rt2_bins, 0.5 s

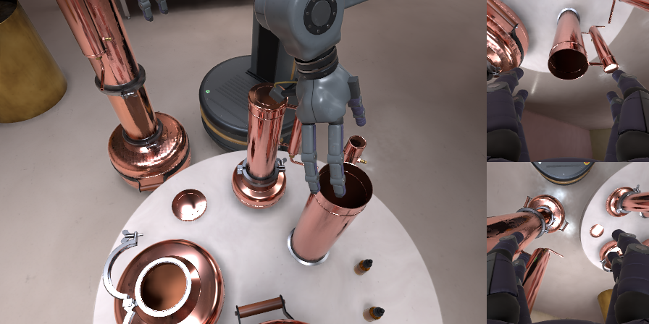R 534 24 572, 0 0 -100, 0 100 0, 151, tips 22 -87 176, 22 87 176, -22 87 176, -22 -87 176. L 525 629 489, -13 41 -90, -95 -31 0, 151, tips 22 88 176, 22 -88 176, -22 -88 176, -22 88 176. Camera 891 714 921, -42 -38 -82, -68 74 1

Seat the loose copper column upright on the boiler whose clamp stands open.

0 128 128 128 128 128 128 0 128 128 128 128 128 128 128 128 128 128 128 128 128 128 98 128 128 128 0 128 128 128 128 128 128 128 128 128 128 128 128
